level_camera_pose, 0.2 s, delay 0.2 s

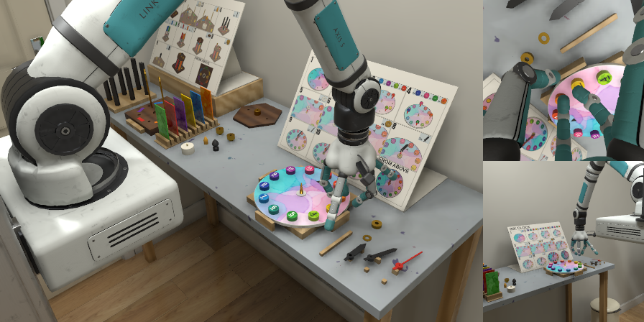R 185 637 793, 0 100 1, -67 -1 74, 25, tips 0 -20 145, 110 -35 132, 12 16 145, -12 17 145, -112 -36 130. Base. Camera 721, -4 55 83, 100 7 0
R546659448500600501433499574025t500500500i500500500m500500500r500500500l500500500 B500500500

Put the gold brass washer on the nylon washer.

R555667438500600500407500537028t500498501i503499497m501502501r499500501l499499499
